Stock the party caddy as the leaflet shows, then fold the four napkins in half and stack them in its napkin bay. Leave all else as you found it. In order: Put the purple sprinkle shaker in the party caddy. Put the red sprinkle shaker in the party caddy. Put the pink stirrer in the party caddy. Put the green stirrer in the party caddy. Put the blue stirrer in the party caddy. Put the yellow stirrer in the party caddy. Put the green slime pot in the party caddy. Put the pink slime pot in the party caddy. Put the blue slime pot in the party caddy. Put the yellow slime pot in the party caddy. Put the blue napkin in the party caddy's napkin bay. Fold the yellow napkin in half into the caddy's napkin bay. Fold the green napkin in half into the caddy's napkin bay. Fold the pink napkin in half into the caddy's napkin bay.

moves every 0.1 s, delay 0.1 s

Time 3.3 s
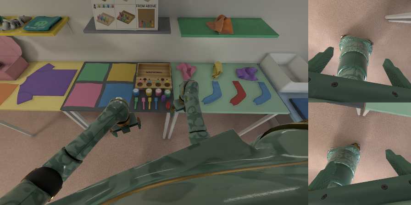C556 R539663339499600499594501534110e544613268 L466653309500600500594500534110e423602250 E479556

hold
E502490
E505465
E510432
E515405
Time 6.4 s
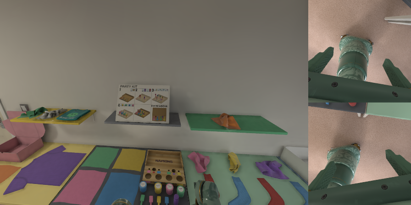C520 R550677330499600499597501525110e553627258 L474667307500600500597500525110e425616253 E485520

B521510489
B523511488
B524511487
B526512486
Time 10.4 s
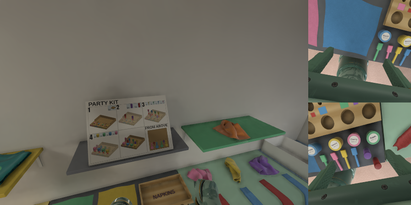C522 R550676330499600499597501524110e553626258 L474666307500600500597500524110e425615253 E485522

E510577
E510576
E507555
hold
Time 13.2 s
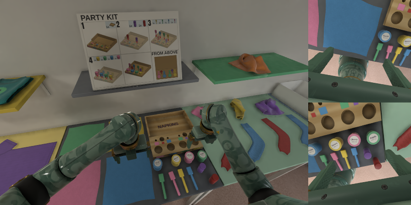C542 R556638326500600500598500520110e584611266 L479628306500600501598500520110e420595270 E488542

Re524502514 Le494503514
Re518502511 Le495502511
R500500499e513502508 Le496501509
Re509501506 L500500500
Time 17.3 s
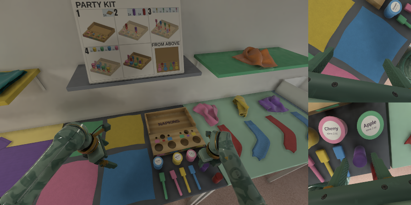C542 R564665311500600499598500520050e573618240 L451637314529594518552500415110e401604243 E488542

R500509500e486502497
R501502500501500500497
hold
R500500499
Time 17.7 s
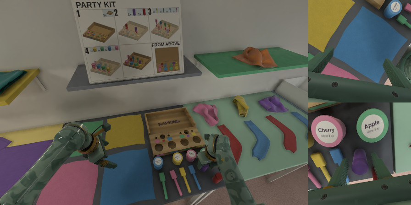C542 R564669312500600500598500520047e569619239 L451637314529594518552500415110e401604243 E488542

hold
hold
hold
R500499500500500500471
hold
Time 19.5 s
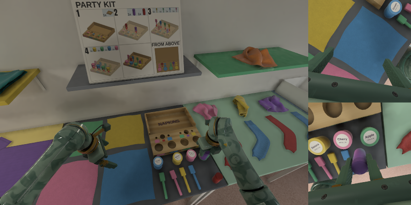C542 R561650324500600500598500520029e579615257 L451637314529594518553500415110e401604243 E488542

R489499544e482493539
R489499544e481491539
R490499544e477489537
R490499543e476486536
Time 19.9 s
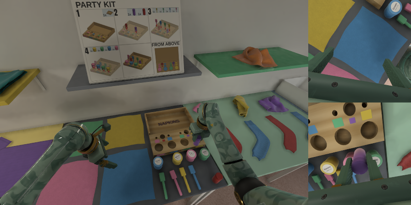C542 R557650344500600499598500520029e570611275 L451637314529594518553500415110e401604243 E488542

R489500543e475483535
R490504539e475483532
R492508534e477483527
R495514524e482487518
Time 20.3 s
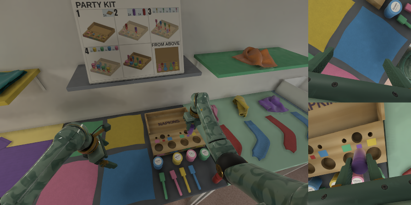C542 R553653361500600499598501520029e560603289 L451637314529594518553500415110e401604243 E488542

R496517515
R498516506
R499513501
R499508499
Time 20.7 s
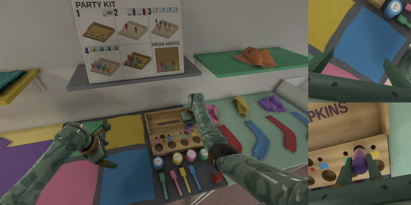C542 R552659365500600500598500520029e556601292 L451637314529594518553500415110e401604243 E488542

hold
hold
R500500500
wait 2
R500500500
R500501501
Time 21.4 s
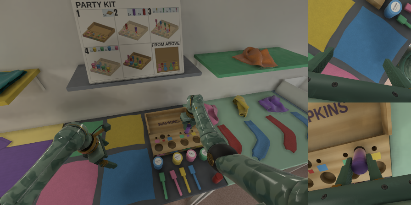C542 R552660365500600500598500520029e556601292 L451637314529594518553500415110e401604243 E488542

R500502501
R500502500
R500503500
R500504500
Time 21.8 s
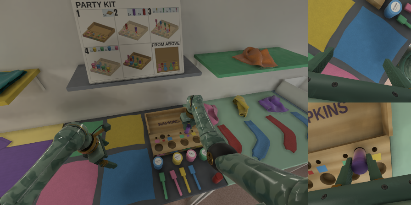C542 R552661365500600500598500520029e555600293 L451637314529594518553500415110e401604243 E488542

R500503500
R500503500
hold
hold
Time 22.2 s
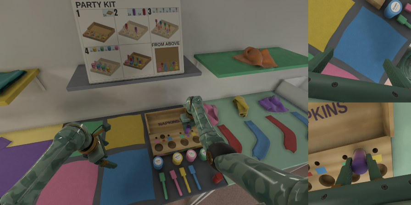C542 R552663365500600500598500520029e555600293 L451637314529594518553500415110e401604243 E488542

hold
R500502499
R500505499
R500506500
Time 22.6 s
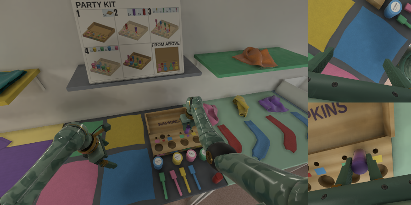C542 R552664365500600500598500520029e555600293 L451637314529594518553500415110e401604243 E488542

R500506500e494498502
R500506499e492499501
R500505499e494499501
Re497500501
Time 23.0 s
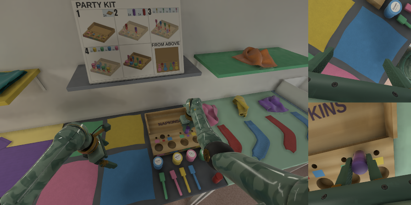C542 R552666366499600501598500520029e552599294 L451637314529594518553500415110e402604243 E488542

R500505499
hold
hold
R500503499
R501501499
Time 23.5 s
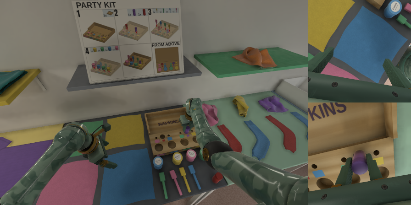C542 R552666366500600501598500520029e552599294 L451637314529594518553500415110e402604243 E488542

R501499499
R500498499
hold
R500498499
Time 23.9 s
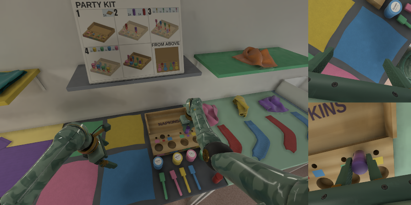C542 R552666365500600500598500520029e552600293 L451637314529594518553500415110e401604243 E488542

hold
hold
R500501500
R500502500
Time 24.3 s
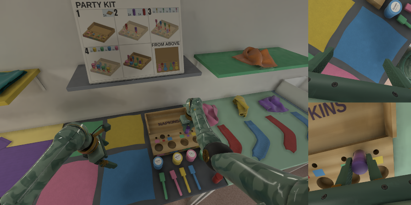C542 R552666365500600500598500520029e552600293 L451637314529594518553500415110e401604243 E488542

hold
R500501500500500500519
hold
hold
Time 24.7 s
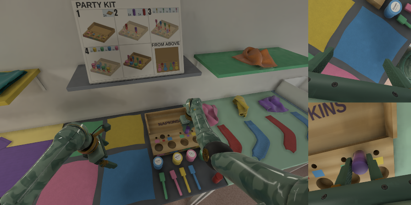C542 R552666365500600500598500520048e552599294 L451637314529594518553500415110e401604243 E488542

hold
R500499499
hold
hold
hold
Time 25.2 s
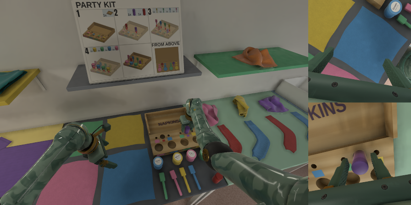C542 R552666365500600500598500520048e552599294 L451637314529594518553500415110e401604243 E488542

R500488500
R500476499
R501471497
R503471494e509505495
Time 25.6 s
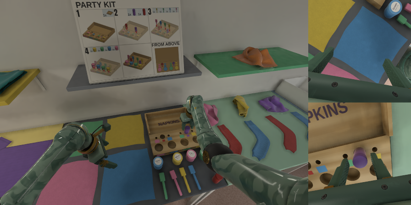C542 R552658365500600501598500520048e552601292 L451637314529594518553500415110e401604243 E488542

R507480484e515512487
R511488472e518519477
R514495463e520522469
R516498458e523521465
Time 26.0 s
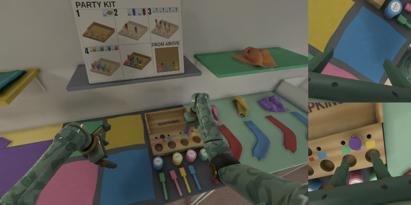C542 R556652354500600501598500520048e560608282 L451637314529594518552500415110e401604243 E488542

R516500457e524518463
R516501457e523514464
R517501457e524511462
R516500457
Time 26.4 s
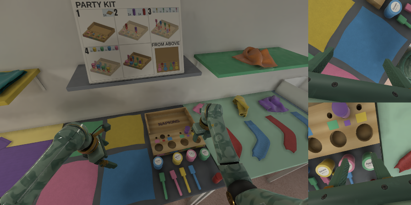C542 R563652336500600501598500520048e569615265 L451637314529594518552500415110e401604243 E488542

R517500456
R517500457
R516500458e517502461
R516501458e515500459
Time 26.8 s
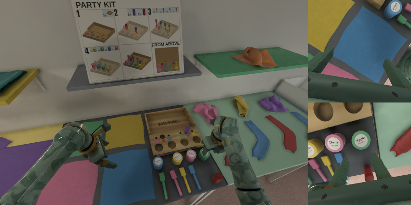C542 R570651317500600501598500520048e576617247 L451637314529594518553500415110e401604243 E488542

R515505459e506499459
R513510464
R509517471
R505523479
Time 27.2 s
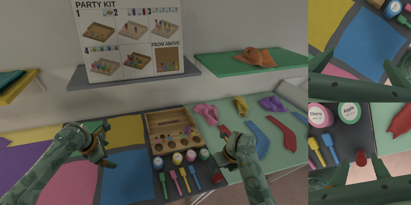C542 R575656301499600501598501520048e574617231 L451637314529594518553500415110e401604243 E488542

R503525489
R501524495
R500520498e488501498
R500515500
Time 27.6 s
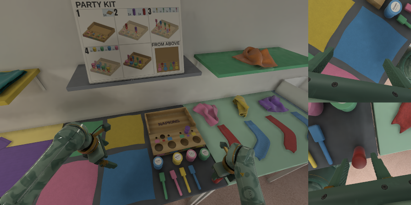C542 R576666298499600500598501520048e565618227 L451637314529594518553500415110e401604243 E488542

R500509500
hold
hold
hold
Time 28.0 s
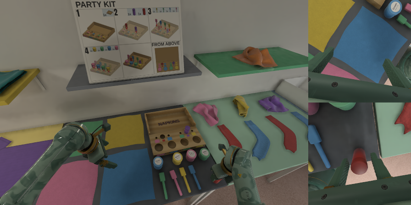C542 R576669298499600500598500520048e564618227 L451637314529594518553500415110e401604243 E488542

R500499500500500500470
hold
hold
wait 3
R501488500
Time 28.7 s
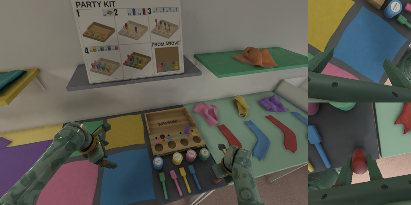C542 R576668298499600500598501520030e564618227 L451637314529594518553500415110e401604243 E488542

R501476500
R499470499e525497502
R498467500e531495505
R493472506
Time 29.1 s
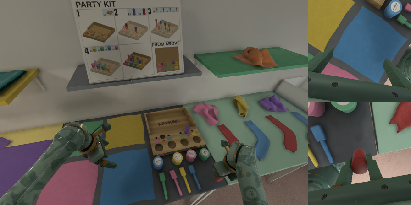C542 R576658298500600501598500520030e573617227 L451637314529594518553500415110e401604243 E488542

R486480513
R476489522
R469496529
R466499531e491503536
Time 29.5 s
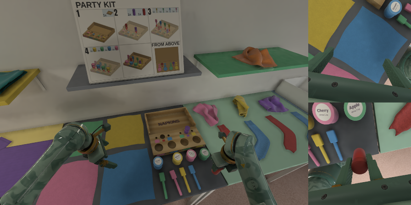C542 R568651306500600500598500520030e576618239 L451637314529594518553500415110e401604243 E488542

R465499531
R466499531
R466498531
R465498531e474498532
